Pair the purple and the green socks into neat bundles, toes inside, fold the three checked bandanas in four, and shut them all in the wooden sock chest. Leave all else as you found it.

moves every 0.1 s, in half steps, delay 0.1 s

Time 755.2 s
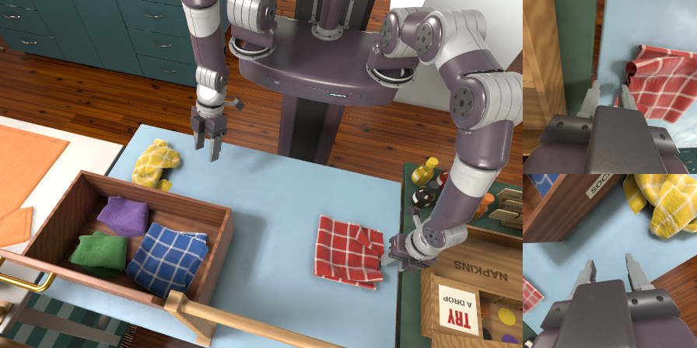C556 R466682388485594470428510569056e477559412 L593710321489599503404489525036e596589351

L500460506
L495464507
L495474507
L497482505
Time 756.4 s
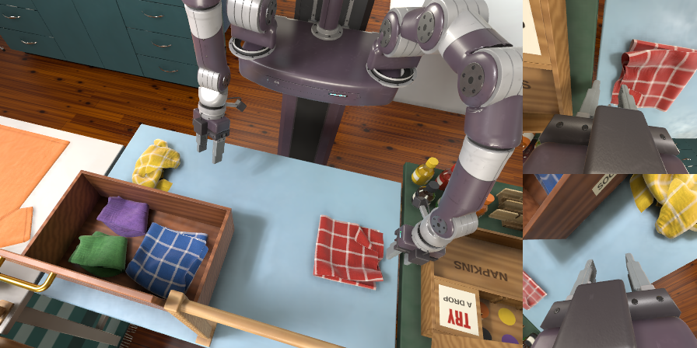C556 R471683385490594468426514565056e479559411 L593701323490599503404490525036e595582353

R574506448494482481500
R579508445496480480500
R582510445497480481500
R580512446497480481500
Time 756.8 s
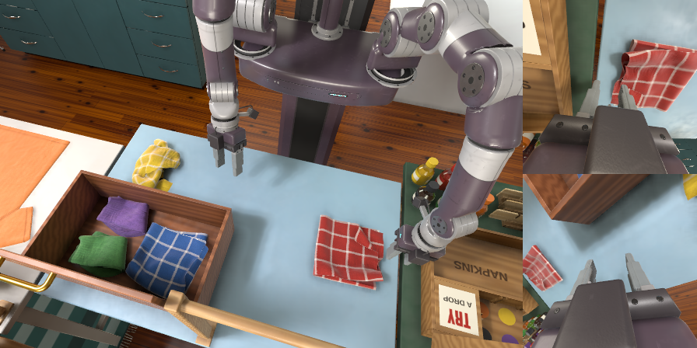C556 R485684375504594465421524556056e483561405 L593701322490599503404490525036e595582353

R580512446500478482500
R579512445500478482500
R577514446500476484500
R576516444501476486500
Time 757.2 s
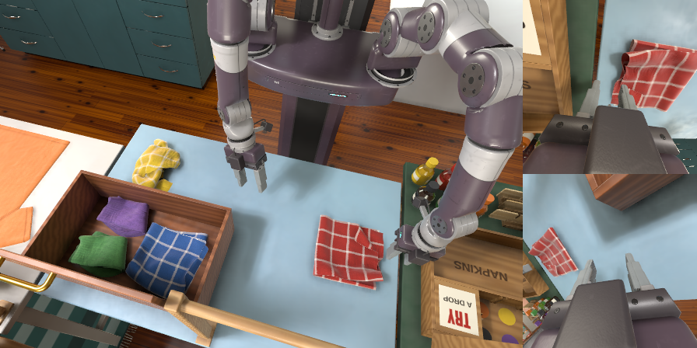C556 R504688362522592468416535542056e491566392 L593702322490599503404490525036e595582353

R575518443502476487500
R572518443501476489500
R571520444502476490500
R573522447502476490500
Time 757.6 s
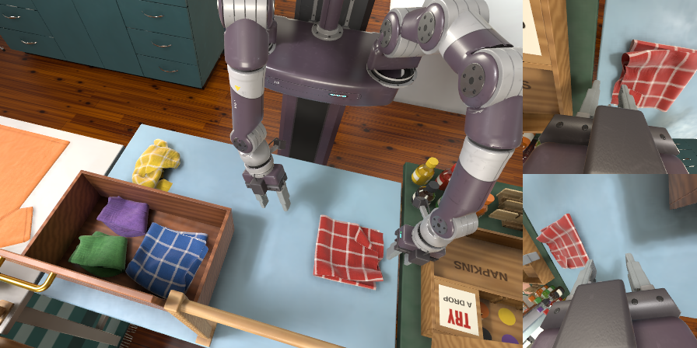C556 R518691352533591475413540530056e496570384 L593702322490599503404490525036e595582353

R573526450502480490500
R576530453504484489500
R574536460505488488500
R573542465507490486500
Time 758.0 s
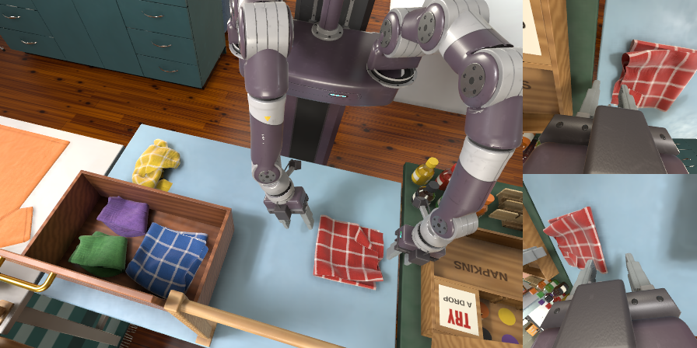C556 R534698341542589483413545520056e504580377 L593702322490599503404490525036e595582353

R567548473506494489500
R558550481506498492500
R540538489
R526524493
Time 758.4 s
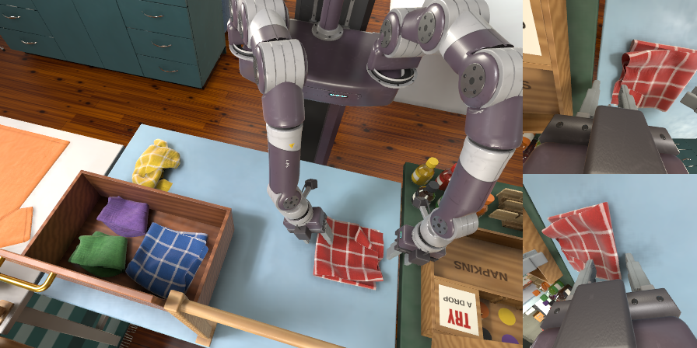C556 R548709336548587490415549519056e512596372 L593702322490599503404490525036e595582353

R510510496497500497500
hold
R498498501
hold
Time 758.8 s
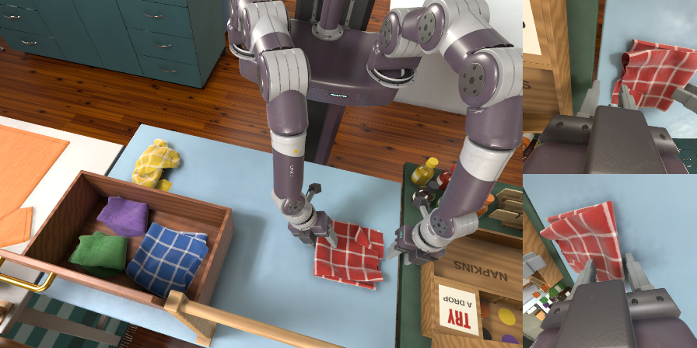C556 R549711336549586490416550519056e513598372 L593701323490599503404490525036e595582353

R498500501498500501493
R500502500
R503504500500500500493
R504504502500500500493
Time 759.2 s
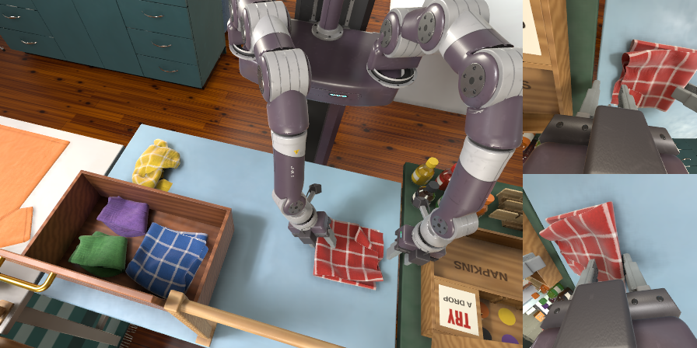C556 R550711335549587490415550519045e513599372 L593702322490599503404490525036e595582353

R503504503500500500493
R501506502500500500493
R501506502499500498493
R504508502499500498493
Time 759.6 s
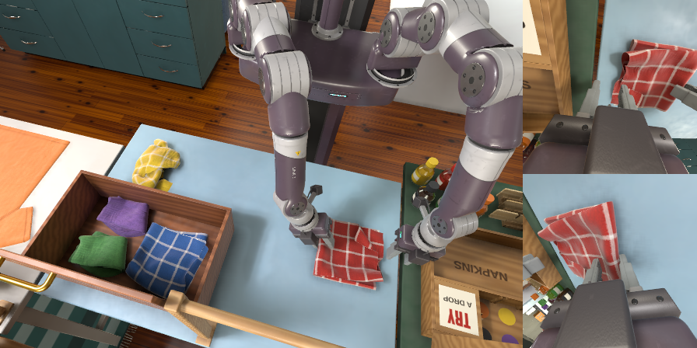C556 R550712335549587490415550519031e514600372 L593701323490599503404490525036e595582353

R504508502500500500493
R504506502500500500493
R503504500499500498493
R503504500499500498493
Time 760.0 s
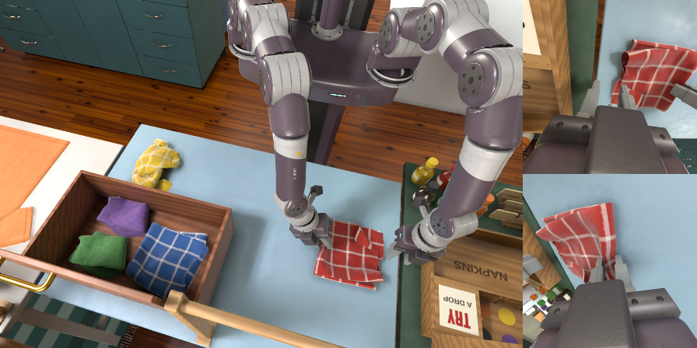C556 R551713336549587490415550519017e514601372 L593702323490599503404490525036e595582353

R500502500499500498493
R500500500499500498495
R498498501500500500497
hold
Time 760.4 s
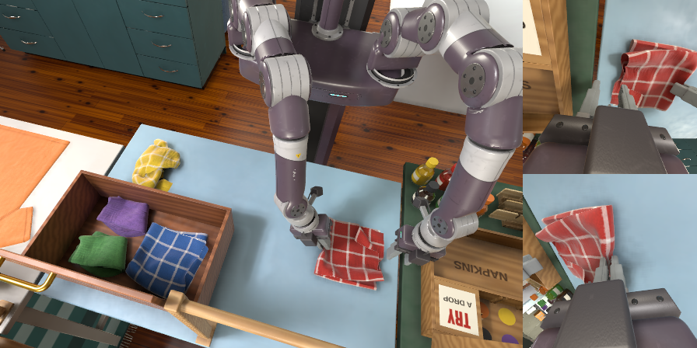C556 R551713335549587490415550518004e514601372 L593702322490599503404490525036e595582353

R500500503500500500497
hold
hold
hold
R497490503498502501500
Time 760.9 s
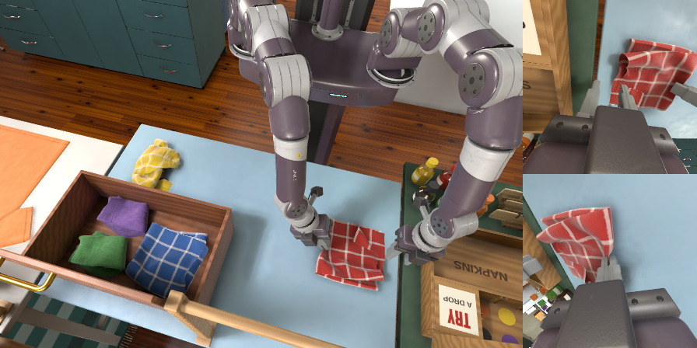C556 R551713335549587490415550519002e514601372 L593702322490599503404490525036e595582353

R497480503498502501504
R498462501500502503500
R498450501501504504500
R496440501
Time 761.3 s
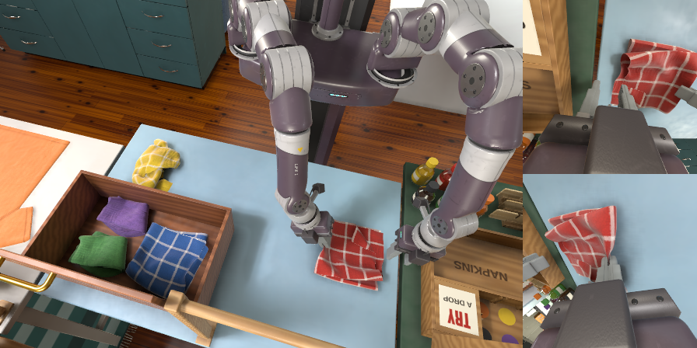C556 R551707335547588489415548520002e515594373 L593702322490599503404490525036e595582353

R496436501501504504500
R492436499
R490436498500500503500
R487436498
